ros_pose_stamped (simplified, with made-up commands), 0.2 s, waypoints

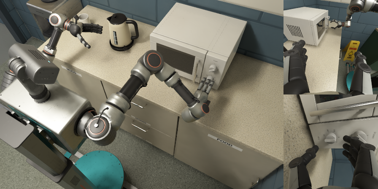R 651 -511 56, 99 1 -17, 17 -4 98, 66, tips 0 -43 145, 23 41 147, 0 41 147, -23 41 147. L 544 162 236, 16 -93 -33, -98 -18 1, 126, tips 0 76 145, 23 -74 147, 0 -74 147, -23 -74 147. Base. Camera -161 -655 1107, 46 34 -82, 51 -86 -7
right_pose: {position: {x: 0.6505, y: -0.5109, z: 0.0557}, orientation: {x: 0.550, y: 0.531, z: 0.467, w: 0.444}}
right_gripper: {position: 0.0660}
right_thumb: {thumb_x: 0.0000, thumb_y: -0.0430, thumb_z: 0.1448}
right_index: {index_x: 0.0230, index_y: 0.0407, index_z: 0.1465}
right_middle: {middle_x: 0.0000, middle_y: 0.0407, middle_z: 0.1465}
right_ring: {ring_x: -0.0230, ring_y: 0.0407, ring_z: 0.1465}
left_pose: {position: {x: 0.5439, y: 0.1618, z: 0.2356}, orientation: {x: 0.626, y: -0.520, z: 0.443, w: 0.375}}
left_gripper: {position: 0.1261}
left_thumb: {thumb_x: 0.0000, thumb_y: 0.0758, thumb_z: 0.1449}
left_index: {index_x: 0.0230, index_y: -0.0741, index_z: 0.1465}
left_middle: {middle_x: 0.0000, middle_y: -0.0741, middle_z: 0.1465}
left_ring: {ring_x: -0.0230, ring_y: -0.0741, ring_z: 0.1465}
base: {forward: 0.0000, left: 0.0000, turn_left: 0.000}

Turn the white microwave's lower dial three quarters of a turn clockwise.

right_pose: {position: {x: 0.6625, y: -0.5092, z: 0.0537}, orientation: {x: 0.546, y: 0.532, z: 0.466, w: 0.449}}
right_gripper: {position: 0.0580}
right_thumb: {thumb_x: 0.0000, thumb_y: -0.0380, thumb_z: 0.1448}
right_index: {index_x: 0.0230, index_y: 0.0357, index_z: 0.1465}
right_middle: {middle_x: 0.0000, middle_y: 0.0357, middle_z: 0.1465}
right_ring: {ring_x: -0.0230, ring_y: 0.0357, ring_z: 0.1465}
left_pose: {position: {x: 0.5442, y: 0.1617, z: 0.2355}, orientation: {x: 0.626, y: -0.520, z: 0.443, w: 0.375}}
base: {forward: 0.0000, left: 0.0001, turn_left: 0.000}
